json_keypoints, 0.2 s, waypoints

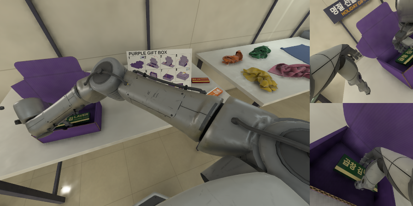R 686 183 850, -2 -15 -99, 97 -25 1, 53, tips 12 12 134, 25 80 135, 6 82 135, -11 83 131. L 685 417 969, 45 -22 -87, -78 37 -50, 104, tips 9 11 133, 25 -113 135, 6 -113 136, -12 -113 132. Base. Head -27 46. Camera 127 -33 1386, 61 -32 -72, -46 -89 0
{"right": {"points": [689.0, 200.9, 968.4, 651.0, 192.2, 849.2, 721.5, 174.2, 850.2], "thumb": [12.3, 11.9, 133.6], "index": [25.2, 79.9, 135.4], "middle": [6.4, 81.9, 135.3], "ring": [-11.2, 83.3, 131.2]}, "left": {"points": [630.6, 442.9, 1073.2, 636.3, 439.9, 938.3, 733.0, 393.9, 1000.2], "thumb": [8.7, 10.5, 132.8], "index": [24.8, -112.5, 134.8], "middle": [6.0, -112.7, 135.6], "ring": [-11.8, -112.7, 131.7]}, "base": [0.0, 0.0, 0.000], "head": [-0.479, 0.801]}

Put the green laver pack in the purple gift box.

{"right": {"points": [689.8, 199.6, 946.5, 660.0, 189.3, 827.1, 716.2, 175.1, 828.4], "thumb": [10.2, 25.7, 132.1], "index": [24.9, 72.8, 134.3], "middle": [6.3, 77.9, 134.1], "ring": [-11.2, 81.6, 131.0]}, "left": {"points": [630.8, 443.2, 1073.7, 636.6, 440.2, 938.8, 733.3, 394.1, 1000.7], "thumb": [8.5, 10.8, 132.7], "index": [24.7, -112.2, 134.8], "middle": [6.5, -112.9, 135.2], "ring": [-11.7, -112.9, 131.7]}, "base": [0.1, 0.0, 0.000], "head": [-0.477, 0.800]}
